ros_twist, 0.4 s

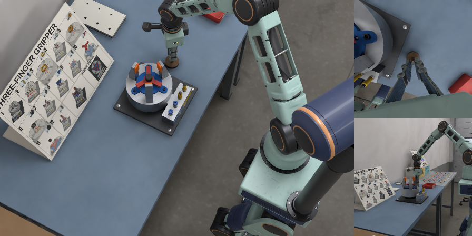R 515 -204 66, 0 0 -100, 65 -76 0, 13. Base. Camera 49 682 1849, 17 -35 -92, -89 -47 1

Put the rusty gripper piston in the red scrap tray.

twist: {linear: {x: -0.003, y: -0.041, z: 0.044}, angular: {x: 0.00, y: 0.00, z: -0.14}}
gripper: {position: 0.000}
cmd_vel: {linear: {x: 0.000, y: 0.000}, angular: {z: 0.000}}
